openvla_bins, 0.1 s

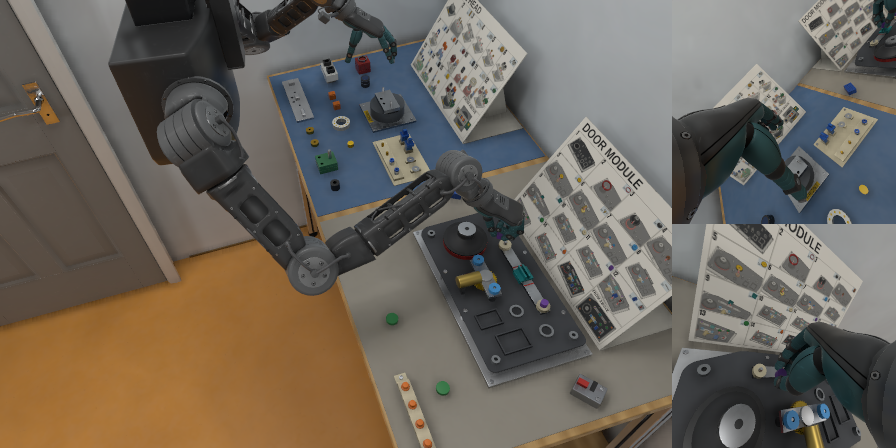R 370 20 1220, 10 64 76, 96 13 -24, 8, tips 15 34 124, 24 57 125, 6 57 125, -10 42 56. L 91 -444 1454, 8 64 77, -99 -2 13, 96, tips 15 12 123, 21 -106 124, 4 -106 125, -13 -107 122. Base. Camera 1097, -8 -63 -77

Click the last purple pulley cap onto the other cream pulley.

132 131 136 128 128 128 0 128 128 128 128 128 128 128 128 128 128 128 128 128 128 128 128 128 128 255 128 128 128 128 128 128 128 128 128 128 128 128 128 128 128
